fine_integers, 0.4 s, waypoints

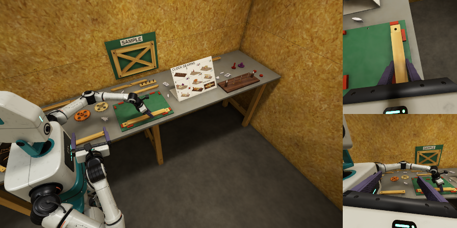R 270 14 387, -4 99 -16, 98 0 -21, 128. L 667 322 31, 44 2 -90, 1 -100 -1, 39. Base. Camera 435 -634 1063, 27 63 -73, 91 -42 -3
26954,1397,38686,-14066,-11759,-9511,12800,66682,32220,3084,-30477,-126,-7027,3932,0,0,0

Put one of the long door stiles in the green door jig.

26963,1386,38704,-14064,-11757,-9506,12800,66649,32267,3677,-30452,-168,-7097,32,-7,0,-1
